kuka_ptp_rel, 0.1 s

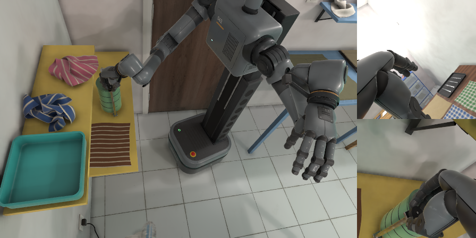R joints 45 7 -36 77 -8 -110 90, 643 -93 232, 3 -4 -100, 57 -82 5, 17, tips 16 29 123, 25 61 124, 6 63 124, -14 43 56. L joints -14 63 61 135 40 -97 39, 358 579 579, 36 35 -87, -61 -61 -50, 96, tips 17 13 122, 29 -106 123, 6 -107 125, -18 -107 121. Torso joints 717. Base. Camera 768 619 1026, -36 -45 -82, -88 45 14

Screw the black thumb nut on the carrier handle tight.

R: PTP_REL {A1 0.08, A2 -0.06, A3 -0.04, A4 -0.15, A5 0.02, A6 0.02, A7 0.04}
R: GRIP(2.0)
L: PTP_REL {A1 -0.02, A2 -0.04, A3 -0.05, A4 -0.11, A5 -0.03, A6 0.11, A7 -0.05}
